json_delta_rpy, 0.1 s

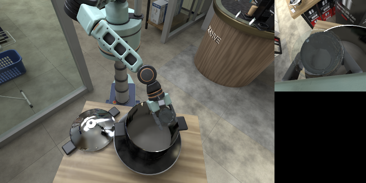R 778 267 257, 62 44 -65, 44 -88 -17, 62. Camera 1029 105 815, -60 5 -80, 1 100 5

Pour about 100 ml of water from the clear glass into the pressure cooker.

{"arm": {"position": {"x": -0.1, "y": -2.0, "z": -9.7}, "rotation": {"roll": 1.5, "pitch": 1.8, "yaw": -2.5}, "grip": 0.66}}
